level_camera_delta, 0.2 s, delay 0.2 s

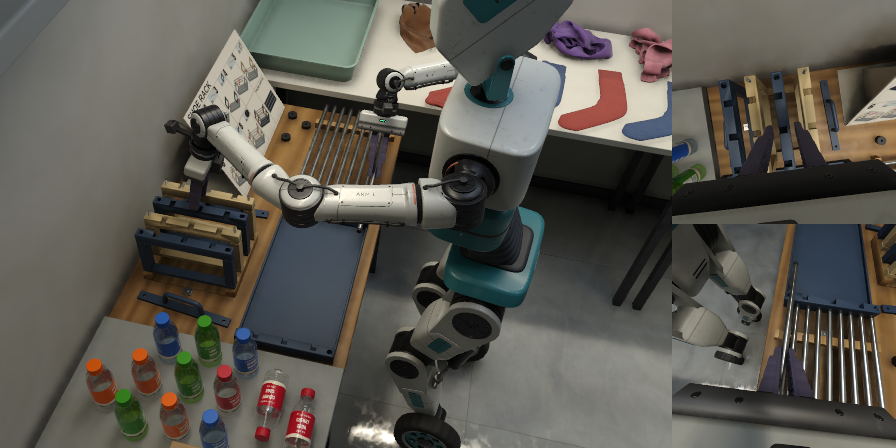R 170 1388 1428, -11 86 -50, -98 0 22, 12. L -282 1254 1182, -20 98 4, 22 0 98, 39. Base. Camera 2174, 3 75 66, 100 -4 0

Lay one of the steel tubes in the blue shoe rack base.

R469496406500500500488 L500505500500500499498 B500500500
